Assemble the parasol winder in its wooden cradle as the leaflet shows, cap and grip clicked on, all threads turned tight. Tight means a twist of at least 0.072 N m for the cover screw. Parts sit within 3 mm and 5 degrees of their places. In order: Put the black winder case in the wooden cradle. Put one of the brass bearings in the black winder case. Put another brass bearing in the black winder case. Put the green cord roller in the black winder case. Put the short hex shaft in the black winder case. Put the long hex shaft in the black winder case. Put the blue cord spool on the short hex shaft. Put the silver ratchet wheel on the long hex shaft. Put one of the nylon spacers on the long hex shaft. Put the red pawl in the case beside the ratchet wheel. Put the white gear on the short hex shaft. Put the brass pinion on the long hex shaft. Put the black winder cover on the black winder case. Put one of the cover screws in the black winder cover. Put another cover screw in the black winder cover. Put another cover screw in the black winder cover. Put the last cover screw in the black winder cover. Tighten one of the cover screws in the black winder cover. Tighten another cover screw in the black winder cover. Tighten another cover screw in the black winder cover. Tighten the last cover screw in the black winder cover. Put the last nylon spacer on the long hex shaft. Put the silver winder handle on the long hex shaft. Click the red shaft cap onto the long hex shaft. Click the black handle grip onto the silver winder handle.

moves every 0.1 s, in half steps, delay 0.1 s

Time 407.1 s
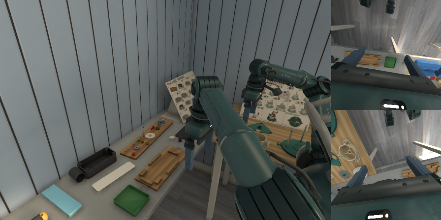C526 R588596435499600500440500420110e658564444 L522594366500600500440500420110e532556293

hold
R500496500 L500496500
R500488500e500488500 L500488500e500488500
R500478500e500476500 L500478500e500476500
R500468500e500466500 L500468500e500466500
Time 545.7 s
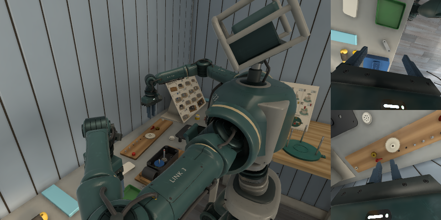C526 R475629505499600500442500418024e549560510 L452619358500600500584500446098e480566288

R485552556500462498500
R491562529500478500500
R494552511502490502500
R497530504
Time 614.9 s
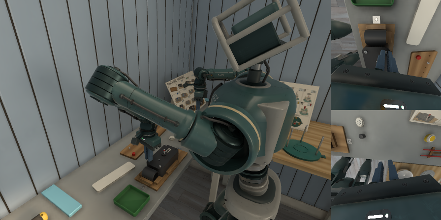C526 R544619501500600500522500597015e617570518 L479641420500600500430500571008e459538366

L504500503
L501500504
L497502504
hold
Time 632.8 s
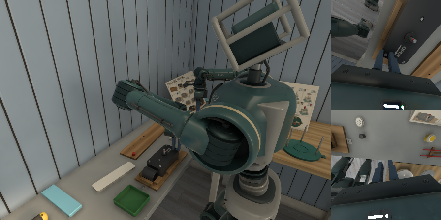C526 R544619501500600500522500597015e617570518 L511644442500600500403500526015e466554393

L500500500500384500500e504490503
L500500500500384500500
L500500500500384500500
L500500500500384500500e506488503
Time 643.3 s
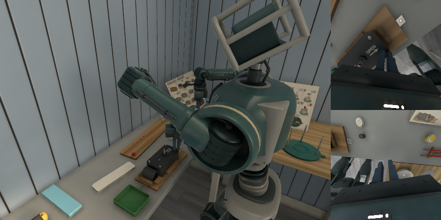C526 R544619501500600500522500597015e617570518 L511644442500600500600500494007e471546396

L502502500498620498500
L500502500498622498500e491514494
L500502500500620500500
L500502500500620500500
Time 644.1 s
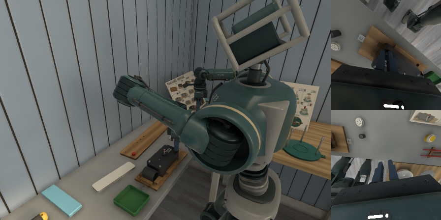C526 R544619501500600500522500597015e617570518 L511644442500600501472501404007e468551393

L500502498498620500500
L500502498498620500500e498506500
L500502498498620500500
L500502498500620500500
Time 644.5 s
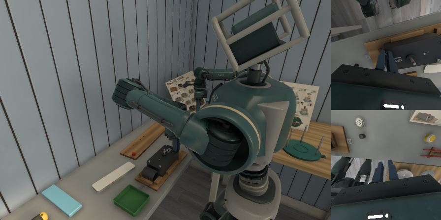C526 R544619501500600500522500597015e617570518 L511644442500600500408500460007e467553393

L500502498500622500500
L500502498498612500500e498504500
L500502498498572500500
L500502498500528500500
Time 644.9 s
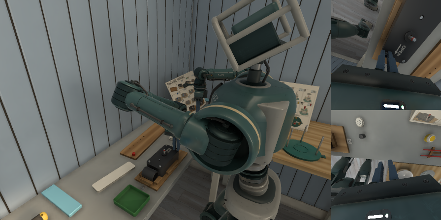C526 R544619501500600500522500597015e617570518 L511644442500600500410500544007e466555392

hold
hold
L500502498498498500510
L500502498498498500507
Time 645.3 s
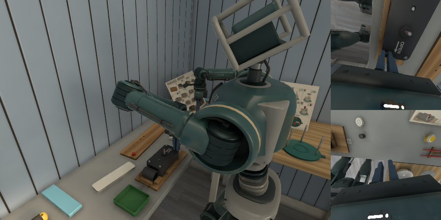C526 R544619501500600500522500597015e617570518 L511644442500600500417500555007e466555392

hold
hold
L500498502500492500500
L500500502500450500500
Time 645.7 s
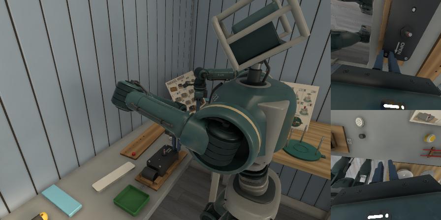C526 R544619501500600500522500597015e617570518 L511644442500600500416500555014e466555393

L500500500502406500500
L500500500502384500500e506488503
L500498500500380500500
L500500500500380500500
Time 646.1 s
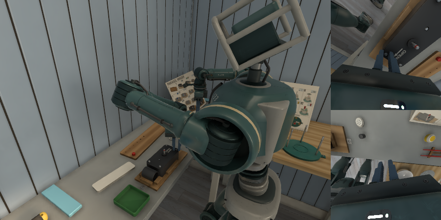C526 R544619501500600500522500597015e617570518 L511644442500600500400500501014e466554393

L500500500500378500500
L500500500500380500500
L500500500500378500500e507486505
L500500500500380500500
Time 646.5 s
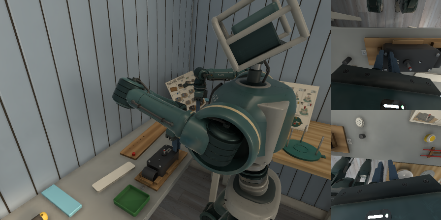C526 R544619501500600500522500597015e617570518 L511644442500600500437500422014e467553393

L500500500502380500500
L500500500502380500500
L500500500500380500500
L500500500500380500500e511486508
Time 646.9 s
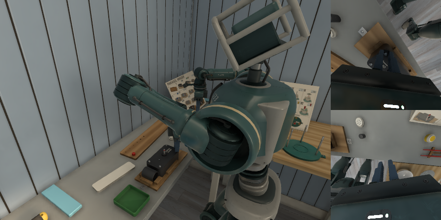C526 R544619501500600500522500597015e617570518 L512644442500600500521500402014e468550394

L500500500500378500500
L500498500500380500500
L500500500500378500500
L500500500502380500500e513480506
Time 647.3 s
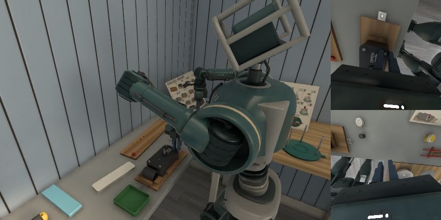C526 R544619501500600500522500597015e617570518 L512644442500600500589500455014e470547395

L500500500502380500500
L500500500500380500500
L500500500500380500500
L500500502500380500500e517478509
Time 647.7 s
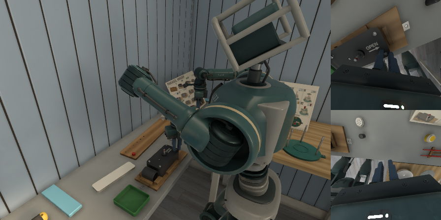C526 R544619501500600500522500597015e617571518 L512644442500600500591500541014e472544396

L500498500500378500500
L500500500500380500500
L500500500500378500500
L500500500500380500500
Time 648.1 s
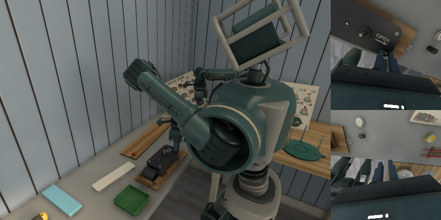C526 R544619501500600500522500597015e617570518 L512644442500600500525500597014e476539398

L500498500502388500485
L500500500500430500500
L500500500500474500500
hold
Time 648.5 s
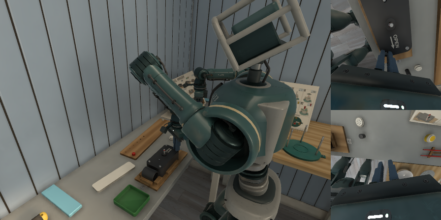C526 R544619501500600500522500597015e617570518 L512644442500600500453500588008e481535400

L500500500500508500500
L500500500500550500500
L500500500500596500500
L500502500500616500500
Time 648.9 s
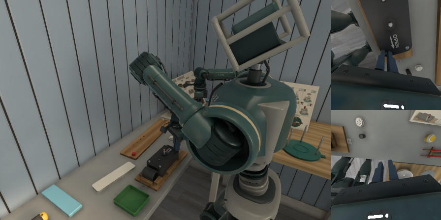C526 R544619501500600500522500597015e617570518 L512644442500600500464500593008e480536399

L500502500500620500500
L500502500500620500500e483520493
L500502500500620500500
L500502500500620500500
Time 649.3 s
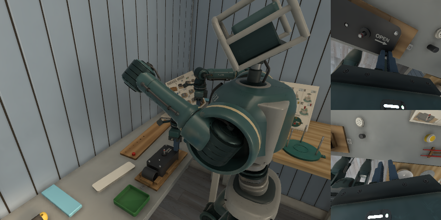C526 R544619501500600500522500597015e617570518 L511644442500600500549500587008e475541397

L500502500500622500500
L500502500500620500500
L500502500500622500500
L500502500500620500500e492514497
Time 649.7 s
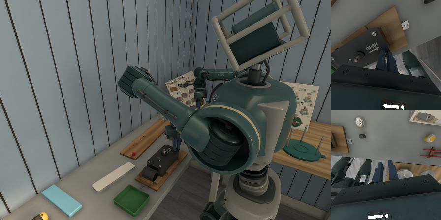C526 R544619501500600500522500597015e617570518 L511644442500600500599500517008e471545396

L502502500498620500500
L502502500498620500500
L502502500500622500500
L500502500500620500500
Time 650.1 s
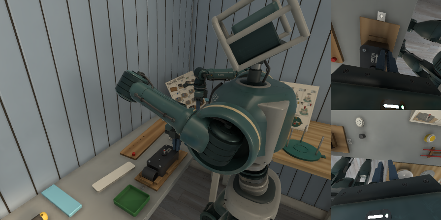C526 R544619501500600500522500597015e617570518 L511644442500600500575500434008e469548395

L500502500500620500500e496508497
L502502500498620500500
L502502500498622500500
L502502498498620498500
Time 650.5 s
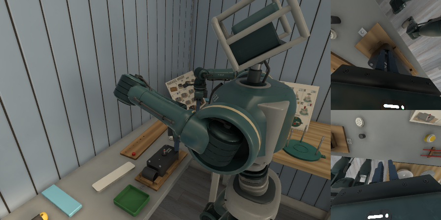C526 R544619501500600500522500597015e617571518 L511644442499600500496500400008e468551394

L502502498500620498500e496506497
L500502498500620500500
L500502498498620500500
L500502498498620500500
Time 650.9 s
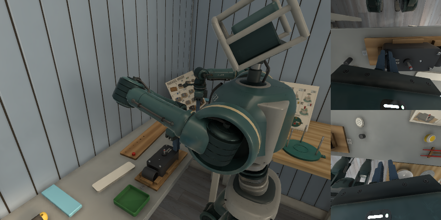C526 R544619501500600500522500597015e617570518 L511644442500600501420500440008e467552393

L500502498498620500500
L500502498500622500500e496506497
L500502498498614500500
L500502498498570500500
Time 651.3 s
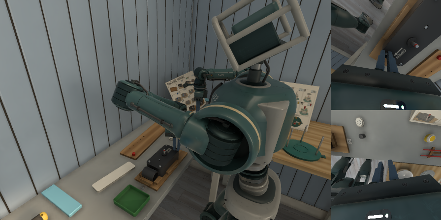C526 R544619501500600500522500597015e617570518 L511644442500600500403500525008e466555393

L500502498500526500500
L500502498500504500500
hold
hold
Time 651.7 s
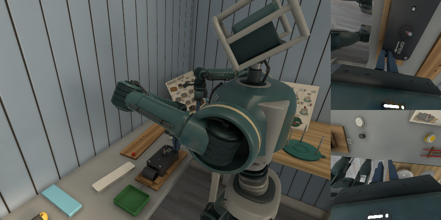C526 R544619501500600500522500597015e617570518 L511644442500600500416500554008e466555392

hold
L500500498500500500510
L500500498500500500507
hold
hold
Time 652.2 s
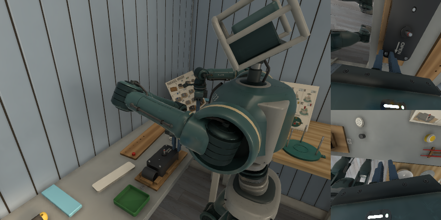C526 R544619501500600500522500597015e617570518 L512644442500600500416500555018e466555392

L500500502500490500500
L500500502500454500500
L500500500500414500500e504492503
L500500500500392500500
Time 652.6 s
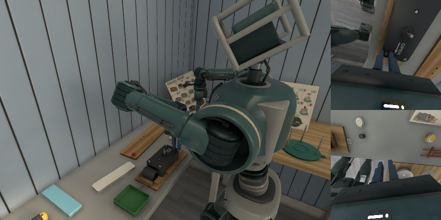C526 R544619501500600500522500597015e617570518 L511644442500600500409500542015e466555392

L502500500500388500500
L500500500500390500500
L500500500500390500500e502488500
L500500500500388500500
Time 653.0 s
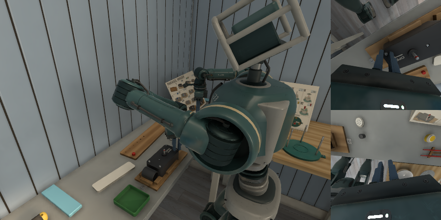C526 R544619501500600500522500597015e617570518 L512644442500600500407500464015e466554393

L500500500500388500500
L500500500502390500500
L500500500502390500500e506486503
L500500500500390500500
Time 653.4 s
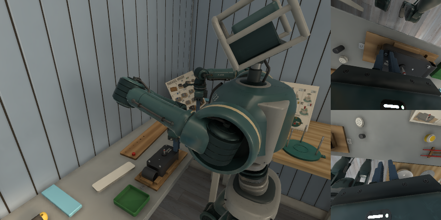C526 R544619501500600500522500597015e617570518 L511644442500600500463500407015e467552393

L500500500500388500500
L500500500500388500500
L500500500500388500500e509486506
L500500500500388500500
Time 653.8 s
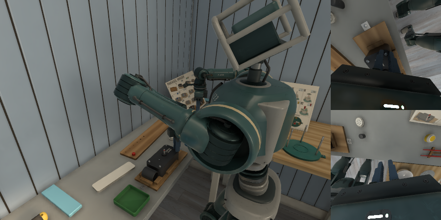C526 R544619501500600500522500597015e617570518 L512644442500600500543500410015e468550394

L500500500502390500500
L500500500502390500500
L500500500500388500500
L500500502500388500500e513482508
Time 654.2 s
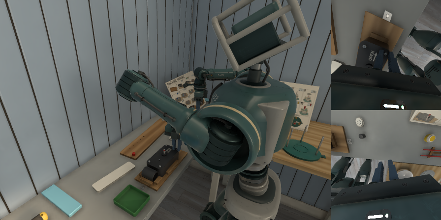C526 R544619501500600500522500597015e617570518 L512644442500600500595500470015e470547395

L500500500500396500485
L500500500500434500500
L500500500500476500500
hold
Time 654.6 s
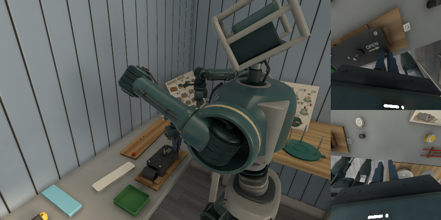C526 R544619501500600500522500597015e617570518 L511644442500600500593500538008e472544396

L500500500500508500500
L500500500500548500500
L500500500500588500500
L500500500500606500500
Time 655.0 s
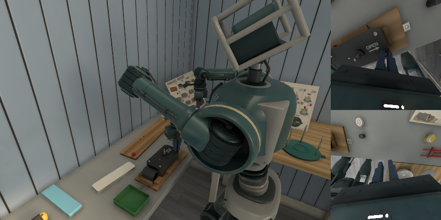C526 R544619501500600500522500597015e617570518 L511644442500600500597500526007e472545396

L500500500500610500500
L500500500500610500500e494510497
L500500500500612500500
L500500500500612500500
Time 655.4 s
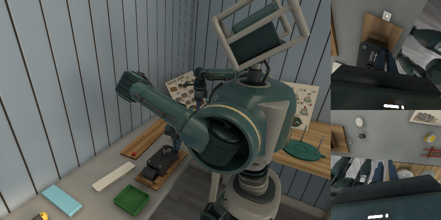C526 R544619501500600500522500597015e617570518 L511644442500600500586500449007e469548395

L500500500498610500500
L500500500498612500500
L500500500500612500500e496506497
L500500500500610500500
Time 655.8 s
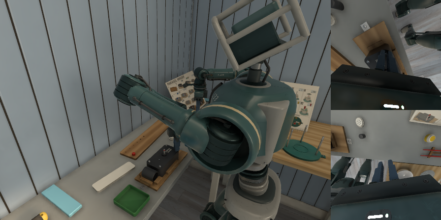C526 R544619501500600500522500597015e617570518 L511644442500600500520500402007e468551394

L500500500500610500500
L500500500500610500500
L500500500500612500500
L502500500498612500500e498506500
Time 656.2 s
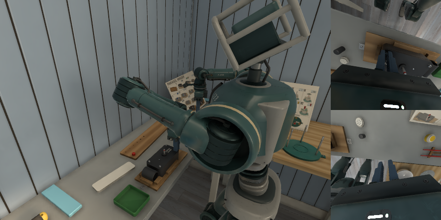C526 R544619501500600500522500597015e617570518 L511644442500600500443500418007e467553393

L502500498498612500500
L500502500500612500500
L500502500500612500500e500504500
L502502500500612500500
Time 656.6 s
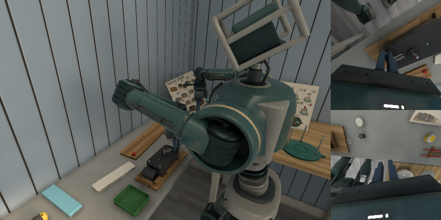C526 R544619501500600500522500597015e617570518 L511644442500600500401500487008e466554393

L502500500500604500500
L502500500500566498500
L502500500500526500500
hold
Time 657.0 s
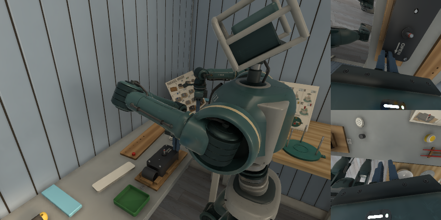C526 R544619501500600500522500597015e617570518 L511644442500600500415500552007e466555392

hold
L500500500500500500510
L500500500500500500508
hold
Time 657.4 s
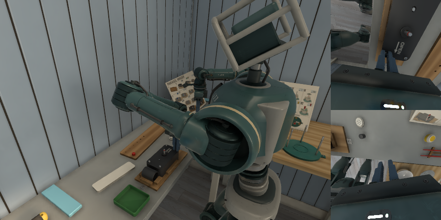C526 R544619501500600500522500597015e617570518 L511644442500600500416500555010e466555393

hold
L500486498500498500500
L500458498500494500500
L494444497500470500500
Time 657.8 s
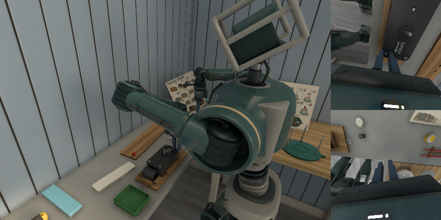C526 R544619501500600500522500597015e617570518 L512643442500600500416500554015e466555392

L487452494500434500500e497462479
L482470487500406498500e497468479
L482486487500392498500e497474481
L480498487500388500500
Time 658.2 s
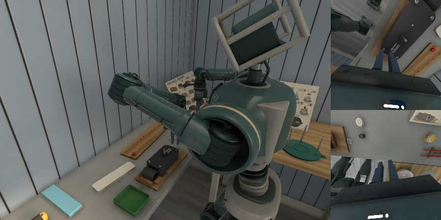C526 R544619501500600500522500597015e617570518 L509634440500600500401500514015e465547388

L480500487500388500500
L480500485500390500500
L480500485500390500500e499480484
L480500487500388500500e502476486
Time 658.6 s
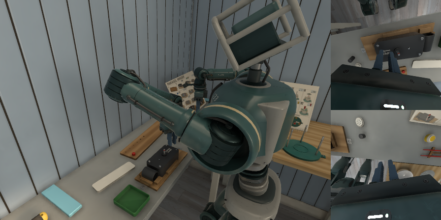C526 R544619501500600500522500597015e617570518 L505633437500600500423500437015e464544384

L480500487500388500500e502478486
L480500487500388500500e501478484
L480500485500388500500
L480500487500388500500
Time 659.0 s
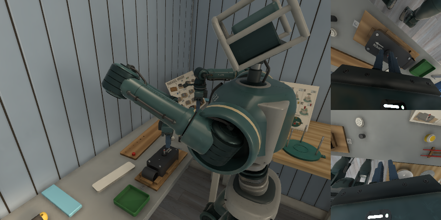C526 R544619501500600500522500597015e617570518 L501633434500600500494500400015e464539381

L480500487500388500500
L480500485500388500500e508474489
L480500487500388500500e511470492
L480500487500388500500
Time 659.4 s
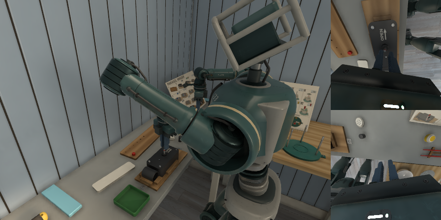C526 R544619501500600500522500597015e617570518 L496633431500600500570500428015e465535378

L480500487500388500500
L480498485500388500500
L480498487500388500500e504486488
L480500487500390502500e493500483
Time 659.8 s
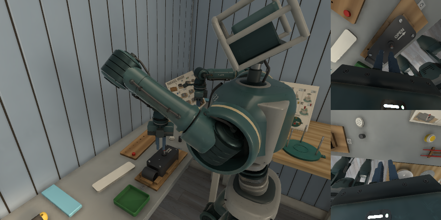C526 R544619501500600500522500597015e617570518 L492633428500600500600500503015e467530376

L480502485500390500500e480516472
L480502485500388500500e476522470
L480500485500388500500e478522470
L482500487500388500500e482518473
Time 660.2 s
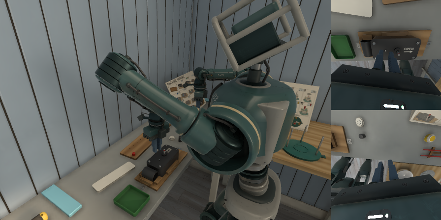C526 R544619501500600500522500597015e617570518 L487633425500600500566500575015e464532371

L482500487500390500500e486514475
L480500487500390500500e484518473
L480500485500388500500e488512474
L480508485500394500500
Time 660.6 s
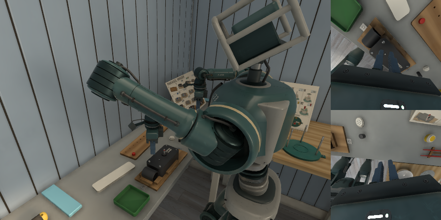C526 R544619501500600500522500597015e617570518 L483633422500600500489500599015e460535365

L484518489500406500500
L489528492500432500500
L495536495500466500500
L498530498500488500500
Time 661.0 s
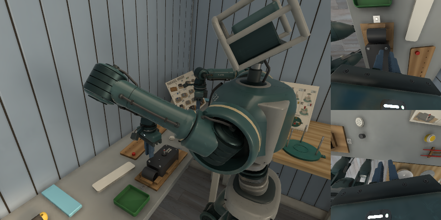C526 R544619501500600500522500597015e617570518 L480637420500600500430500571015e459536363

L500516500
hold
hold
hold
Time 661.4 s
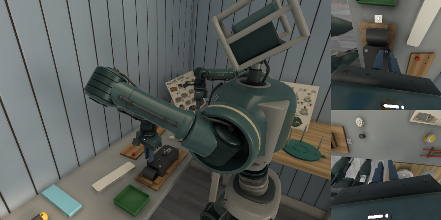C526 R544619501500600500522500597015e617570518 L480641420500600500426500567015e459538365

L498506500
L498514502
L500516502
L500512500e496516501
Le495512495
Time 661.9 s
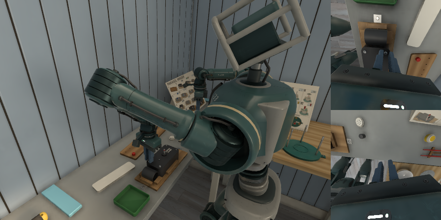C526 R544619501500600500522500597015e617570518 L479643420500600500426500567015e458540366

L500502500500500500485
hold
hold
hold
